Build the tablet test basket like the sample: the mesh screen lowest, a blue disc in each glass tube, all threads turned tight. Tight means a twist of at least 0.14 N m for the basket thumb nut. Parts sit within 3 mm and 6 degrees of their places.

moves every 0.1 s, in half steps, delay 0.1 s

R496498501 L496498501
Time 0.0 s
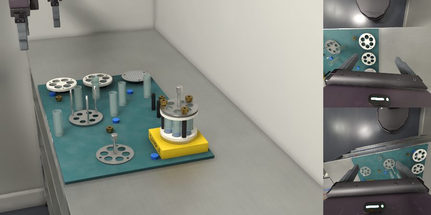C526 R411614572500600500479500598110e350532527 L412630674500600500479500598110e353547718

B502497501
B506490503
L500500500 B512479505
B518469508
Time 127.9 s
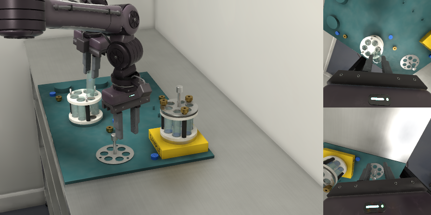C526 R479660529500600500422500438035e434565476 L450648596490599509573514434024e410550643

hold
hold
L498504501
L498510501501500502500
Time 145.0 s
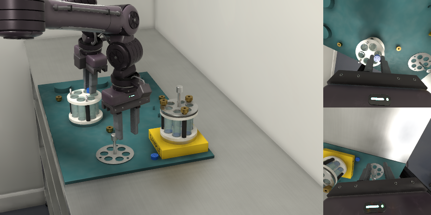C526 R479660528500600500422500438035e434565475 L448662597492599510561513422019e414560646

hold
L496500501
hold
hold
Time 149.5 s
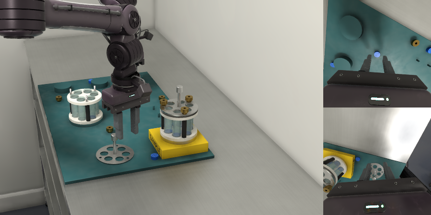C526 R479660529500600500422500438035e434565475 L475680652500600500561500421033e409576669

hold
L496498501
hold
hold
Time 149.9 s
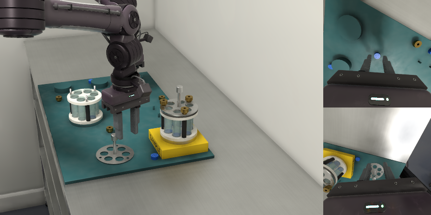C526 R479660529500600500422500438035e434565475 L475681652500600500561500421033e409577669

hold
hold
L497498499
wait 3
L494516502
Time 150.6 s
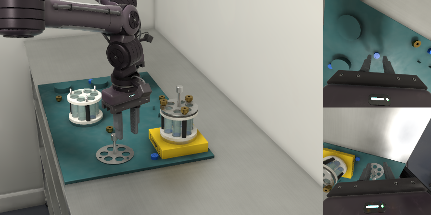C526 R479660529500600500422500438035e434565475 L475681651500600500561500421033e409577669

L494530502
L496526501e506528493
L498510501e503522497
Le502516499
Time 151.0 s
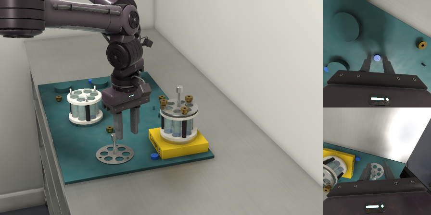C526 R479660529500600500422500438035e434565475 L475686652500600500561500421033e410580669

L496498501
hold
L496500501500500500478
hold
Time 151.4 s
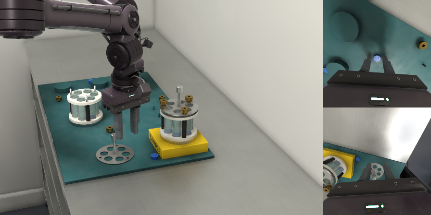C526 R479660529500600500422500438035e434566475 L474686651500600500561500421033e409582669

hold
hold
hold
hold
hold
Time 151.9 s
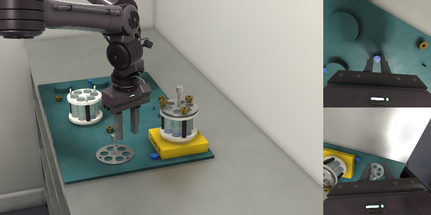C526 R479660529500600500422500438035e434566475 L474686651500600500561500421019e409582669

hold
L496496501
L496482501
L496464500
L490440491500504500500
L482422481498510501500
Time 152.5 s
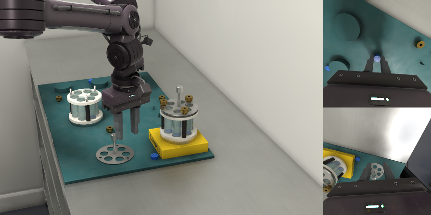C526 R479660529500600500422500438035e434566475 L474683651500600500561500421019e409580670

L470418464497518499500
L458428449495524498500
L452444439495528498500
L450460433495532498500e487468505
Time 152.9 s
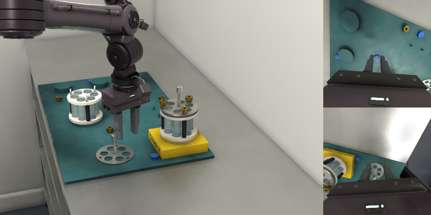C526 R479660529500600500422500438035e434566475 L469666644502600498551498414019e404569675

L447472432496534500500
L447480432494534500500
L447488430493534498500
L447492432493532498500
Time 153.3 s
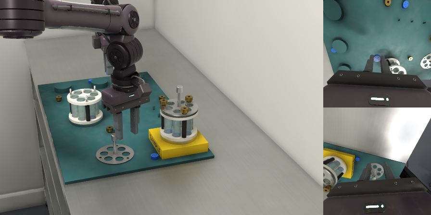C526 R479660529500600500422500438035e434566475 L458660629502600494527494404019e401564676

L448494434494532500500
L452498439494530500500
L463506452496524500500
L474514469496516501500
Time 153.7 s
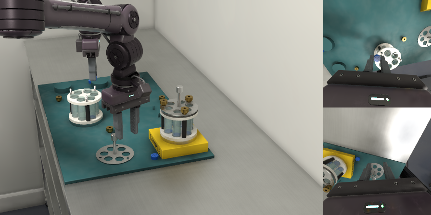C526 R479660529500600500422500438035e434566475 L446659612500599489501489401019e402563674

L486516486
L493516498
L496510501499500498500
hold
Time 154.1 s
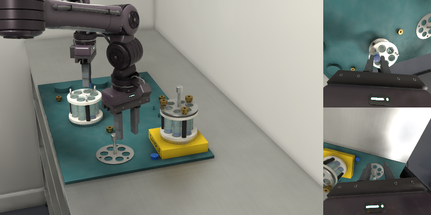C526 R479660529500600500422500438035e434566475 L444662609499599488496488401019e403565674

hold
hold
L497504503
L497510503
